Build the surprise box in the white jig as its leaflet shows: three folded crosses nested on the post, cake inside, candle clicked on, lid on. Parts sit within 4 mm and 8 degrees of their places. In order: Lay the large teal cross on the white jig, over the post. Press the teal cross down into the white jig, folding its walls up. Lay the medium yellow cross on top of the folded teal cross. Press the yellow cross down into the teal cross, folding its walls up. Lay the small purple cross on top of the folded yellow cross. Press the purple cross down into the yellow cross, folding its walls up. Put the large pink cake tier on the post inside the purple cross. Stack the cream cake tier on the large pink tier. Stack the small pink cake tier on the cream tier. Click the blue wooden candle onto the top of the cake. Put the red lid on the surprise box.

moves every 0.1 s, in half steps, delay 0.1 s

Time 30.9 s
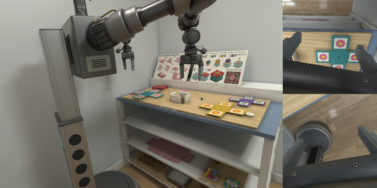C515 R560542462500600500554500416110e550454406 L471532547500600500446500584110e450446601

hold
B500500496
B500500487
B500500474
R501500496 B500500460
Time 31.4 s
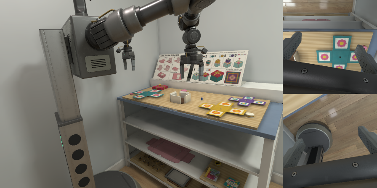C515 R560542459500600500552500415110e549454404 L473532546500600500448500585110e452446601

B500500449
R499500494 B500500440
R499500496 L501500496 B500500432
B500500427
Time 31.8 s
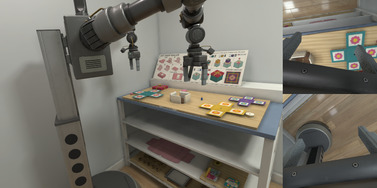C515 R556542435500600500538500407110e538454384 L485532534500600500462500593110e470446593

B500500424
B500500424
B500500425
B500500431
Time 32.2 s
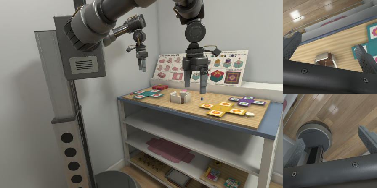C515 R544542403500600500516500401110e515454358 L497532516500600500484500599110e497447577

B500500437
B500500446
B500500457
B500500469
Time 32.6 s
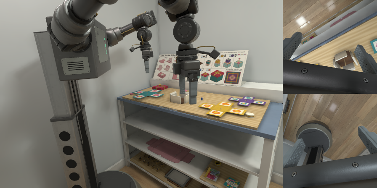C515 R530542380500600500498500400110e492454340 L503532500500600500502500600110e515447559

R501500504 L499500504 B500500482
B502500494
R503498505 B510500499
B522500501
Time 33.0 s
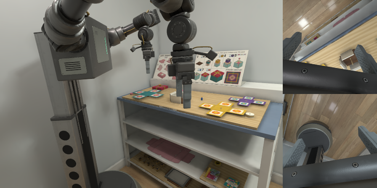C515 R526542375500600500493500400110e484454335 L505532496500600500506500600110e521447552

L508502502 B535500501
B546500501
R508506500 B555500501
B560500501
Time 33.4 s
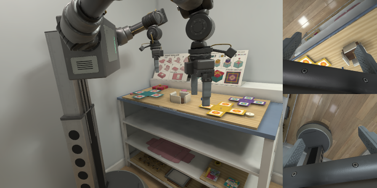C515 R543542374500600500494500400110e498454335 L521532495500600500506500600110e534446552

B563500500
B562500500
B559500500
B554500500
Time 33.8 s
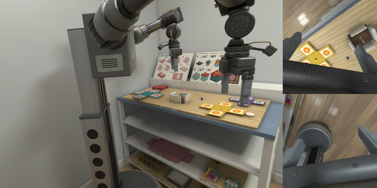C515 R570542373500600500494500400110e525454333 L548532494500600500506500600110e560447550

B544500500
B534500501
B521500501
hold
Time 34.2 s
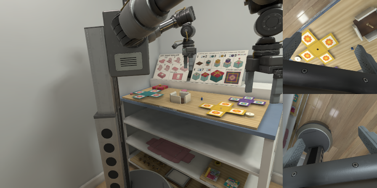C515 R588543372500600500494500400110e544454332 L567533492499600500506500600110e580447549

B501500507
B500500518
B500500531
R507502503 B500500543
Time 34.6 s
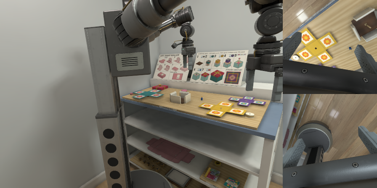C515 R591542375500600500497500400110e550454334 L565532495500600500503500600110e580447551

R507500505 L505502505 B500500553
B500500562
L495498503 B500500569
R496498501 B500500574
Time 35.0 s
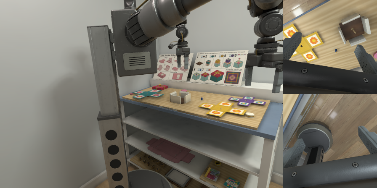C515 R606542397500600500514500401110e569454347 L560532511500600500486500599110e566447566

R500500502 L498500502 B499500577
B499500579
B500500577
B501500575
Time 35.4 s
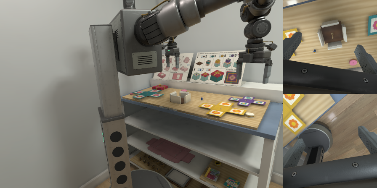C515 R618542429500600500536500407110e594454372 L547532529500600500464500593110e541447585

B500500570
B500500564
B500500553
B500500545
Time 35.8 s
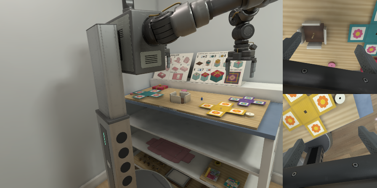C515 R622542459500600500554500416110e611454399 L533532543500600500446500584110e515447597

R501500496 B500500534
B500500521
R501500496 L503500496 B500500509
hold
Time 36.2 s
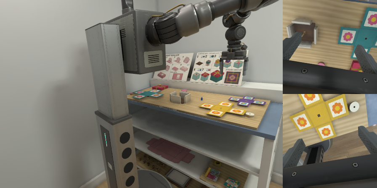C515 R623542472500600500561500421110e617454414 L526532548500600500438500579110e501447600

R501500496
hold
hold
hold
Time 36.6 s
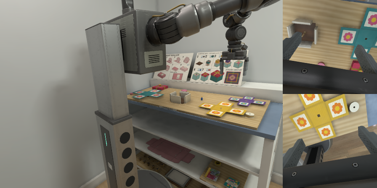C515 R623542472500600500561500421110e618454414 L527532548500600500438500579110e501447600

R492514500500498500488 L496516511500488500500e493500505
R484534497 L493534525500470500500e486500510
R471566494500496500500 L489564547500444500500e477512522
R460590494500494500500 L487588567500424500500e473542536
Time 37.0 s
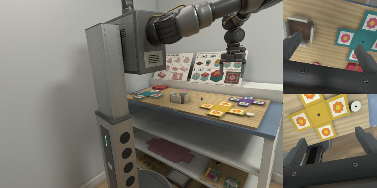C515 R621547471500600500562500422098e618455415 L526537551500600500429500570110e500447601

R452610495500492500500 L483606580500412500500e464576550
R448614494500490500500 L482610584500408500500e455592556
R448614494500490500500 L480610584500406498500e450594549
R449610492500492500500e509586518 L480610582500406498500
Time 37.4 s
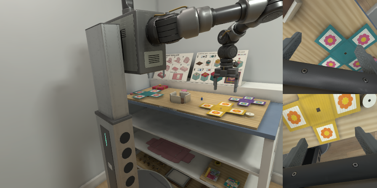C515 R611568470500600500567500425098e621467418 L523557566499600500402499518110e493459610

R455600491500494500500e506586511 L480610582500406498500e435600541
R463582493502494500500e501572506 L482608582500408500500
R476556497e498544508 L484596572500418500500
R484534499e499526504 L486582562502430500500
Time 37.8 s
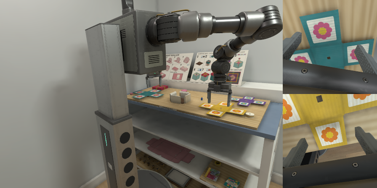C515 R603587469500600500570500429098e622483421 L519579582499600499410499456110e481478618

R492514500500498500500e500514502 L492558543502450498500
R496506497e500506502 L493536527502468498500
L498516512500486498500
L499504504
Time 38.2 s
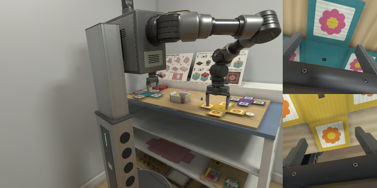C515 R602590469500600500571500429098e622486422 L517589590500600500429500430110e476487619

hold
L500498498500500500500
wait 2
L500520500
L502540500
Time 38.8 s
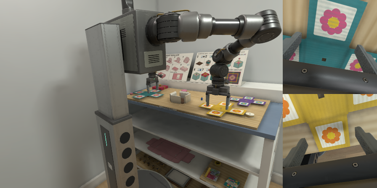C515 R602590469500600500571500429098e622486422 L517590590500600500429500429110e475487619

L500548500
L502538500
L500522500
hold
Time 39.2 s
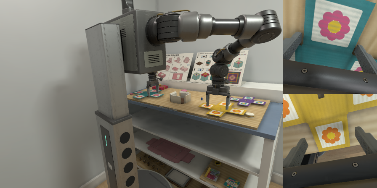C515 R602590469500600500571500429098e622486422 L517598590500600500429500429110e476493618

hold
hold
hold
L500500500500500500486
hold
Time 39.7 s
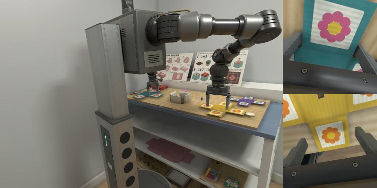C515 R602590469500600500571500429098e622486422 L517599590500600500429500429110e476494618

hold
hold
L500496500
L500480500
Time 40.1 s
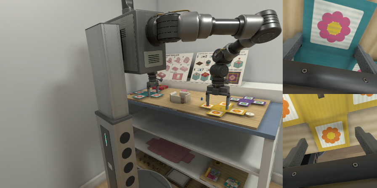C515 R602590469500600500571500429098e622486422 L517599590500600500429500429104e476494618

L500462498500498500490
L507450495500494500500
L519446487500486500500
L555450470500462500500
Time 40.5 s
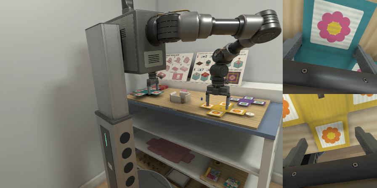C515 R602590469500600500571500429098e622486422 L518591590500600500431500428104e476490619

L587456449500436500500
L612466436500418500500
L623472430500412500500
L626478426500410500500
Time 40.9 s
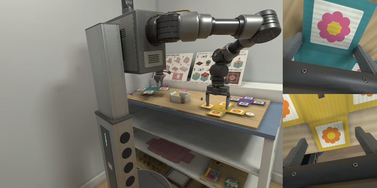C515 R602590469500600500571500429098e622486422 L536583580500600500469500405104e489487614

L624482426500408500500e611500421
L622486428500408500500e613488410
L621486430500410500500e604488404
L610488436500418500500e589486405
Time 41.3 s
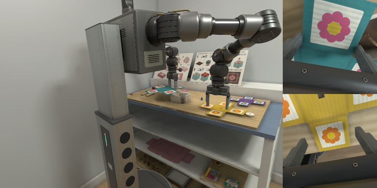C515 R602590469500600500571500429098e622486422 L560580566500600499530500405104e511486599

L596488443500430498500e574492412
L568494462502450498500
L541496475500468498500
L518498489500484498500
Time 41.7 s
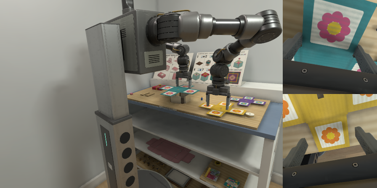C515 R602590469500600500571500429098e622486422 L577578555500600500567500426104e526485581

hold
hold
hold
L500512500
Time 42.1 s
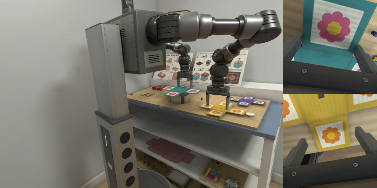C515 R602590469500600500571500429098e622486422 L578578555501600500570500429104e528486579

L500524502
L498534502500498500500
L498536502
L500530500
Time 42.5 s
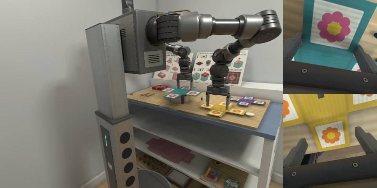C515 R602590469500600500571500429098e622486422 L578583555500600500571500429104e528488578

L500520500
L500510500
hold
L500500500
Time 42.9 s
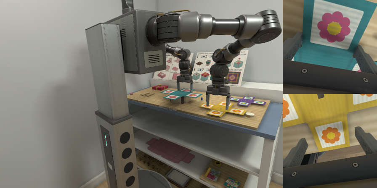C515 R602590469500600500571500429098e622486422 L578586555501600500571500429104e528492577

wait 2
L500500500500500502510
hold
L500500500500500500500
hold
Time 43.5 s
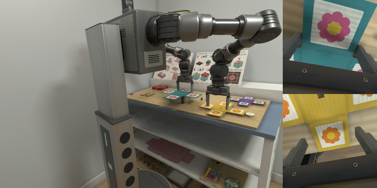C515 R602590469500600500571500429098e622486422 L578587555500600500571500429110e528492577

L498492500
L498478500
L493470495
L479472480e493474513
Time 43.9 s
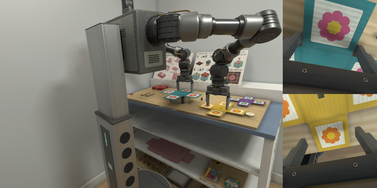C515 R602590469500600500571500429098e622486422 L578585555500600500571500429110e528491578

L473480472e494474511
L474488475e499478506
L481496482e497488504
Le498494502
